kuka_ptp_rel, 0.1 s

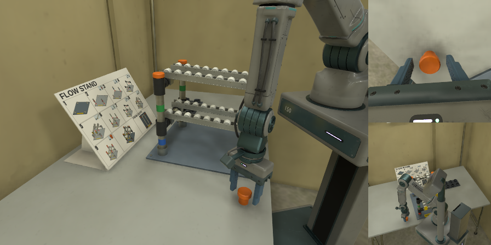R joints -19 50 3 125 -21 5 11, 419 138 787, 0 0 -100, 50 -86 0, 63. Torso joints 590. Base. Camera 680 560 1227, -19 -88 -43, -98 21 0

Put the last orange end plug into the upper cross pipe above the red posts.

PTP_REL {A1 0.06, A2 0.02, A3 0.03, A4 -0.05, A5 0.00, A6 0.07, A7 -0.02}
GRIP(22.5)
